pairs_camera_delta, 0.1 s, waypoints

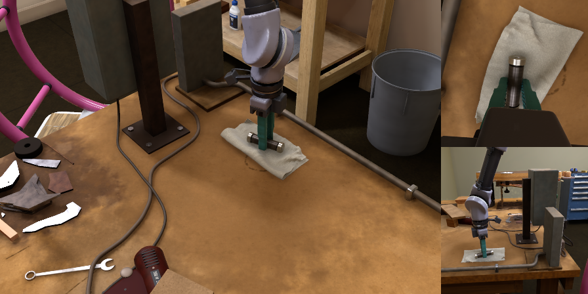R 104 -14 1175, 4 76 65, -51 58 -64, 21. Camera 1514, -4 -76 -65

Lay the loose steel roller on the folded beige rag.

position x=+0 y=-1 z=+0 rotation rx=+0.3 ry=-0.2 rz=+0.1 grip=+13
